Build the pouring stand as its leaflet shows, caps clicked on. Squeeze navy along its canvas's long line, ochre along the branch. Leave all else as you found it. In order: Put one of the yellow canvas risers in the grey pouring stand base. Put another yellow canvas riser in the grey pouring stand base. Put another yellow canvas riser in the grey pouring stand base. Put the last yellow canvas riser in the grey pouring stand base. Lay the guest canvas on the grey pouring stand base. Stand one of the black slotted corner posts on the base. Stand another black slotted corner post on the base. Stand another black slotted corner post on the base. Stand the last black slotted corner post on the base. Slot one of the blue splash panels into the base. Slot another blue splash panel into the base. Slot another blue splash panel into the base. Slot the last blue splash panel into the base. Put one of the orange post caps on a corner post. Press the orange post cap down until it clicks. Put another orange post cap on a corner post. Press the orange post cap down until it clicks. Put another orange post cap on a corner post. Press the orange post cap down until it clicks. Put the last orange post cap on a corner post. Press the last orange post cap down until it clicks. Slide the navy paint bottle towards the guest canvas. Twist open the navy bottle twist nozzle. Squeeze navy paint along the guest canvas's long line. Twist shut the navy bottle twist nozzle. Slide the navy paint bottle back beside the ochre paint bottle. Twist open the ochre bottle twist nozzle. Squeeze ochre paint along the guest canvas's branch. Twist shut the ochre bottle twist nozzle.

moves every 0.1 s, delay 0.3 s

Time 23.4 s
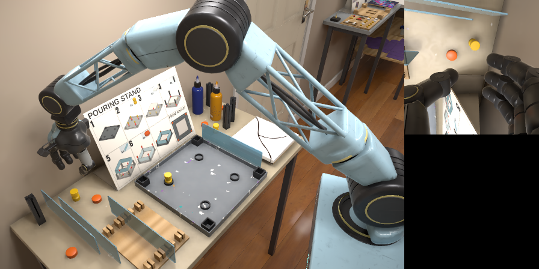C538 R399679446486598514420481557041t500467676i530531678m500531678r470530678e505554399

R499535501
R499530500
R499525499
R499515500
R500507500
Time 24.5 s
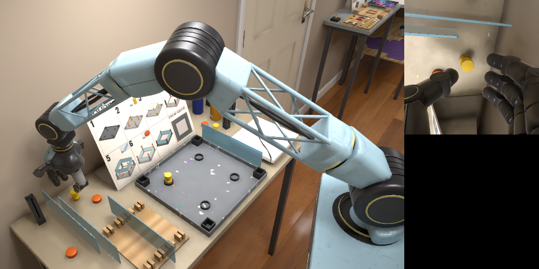C538 R393699446485598515422479558041t500467676i530531678m500531678r470530678e494569400

R499521500
R500517500
R500513500
hold
R500501500
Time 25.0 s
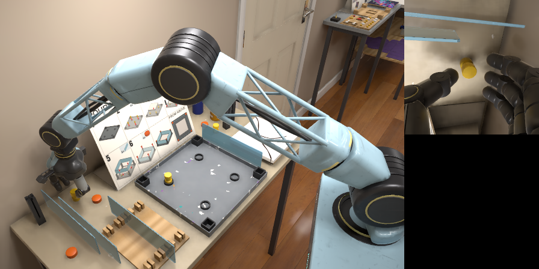C538 R392707446485598515422479558041t500467676i530531678m500531678r470530678e491574401

hold
Rt500504500i500497500m500496500r500497500
Rt500507500i500493500m500493500r500493500
Rt500510500i500490500m500490500r500490500
Rt500511500i500489500m500490500r500489500
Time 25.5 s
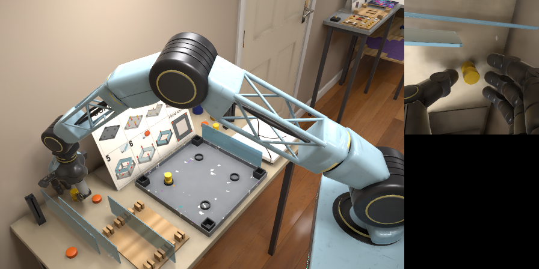C538 R392710446484598515422479558039t500468676i530530678m500530678r470530678e491574401

Rt500507498i500497499m500496499r500497499
Rt500515494i500494498m500492497r500494498
Rt500523489i500491496m500486494r500491496
Rt500523489i500490496m500483494r500490496
Rt500521491i500491497m500479493r500491497
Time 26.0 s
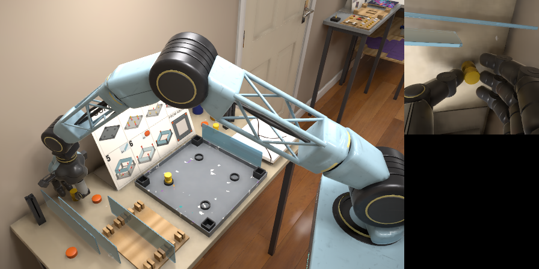C538 R392710446484598515422479558023t500477676i530520677m500523679r470519677e491574401

Rm500475492
Rt500517493m500473491
hold
Rt500515494i500500501r500500501
R501497500t500513495i500501501m500474492r500501501
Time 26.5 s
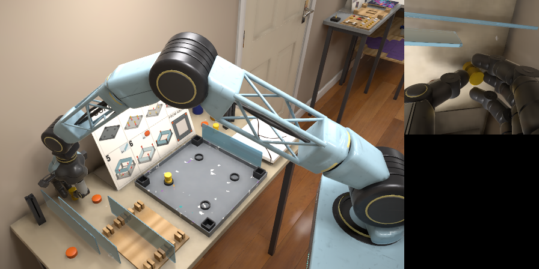C538 R392710446484598515422479558020t500484673i530507673m500527679r470507673e491574401

R501490500t500512496i500502501m500477493r500502501
R501480500t500511496i500502501m500481494r500502501
R501470500t500510496i500503501r500503501
R502462500t500508497i500503501m500483495r500503501
R503456500t500507497i500503501r500503501
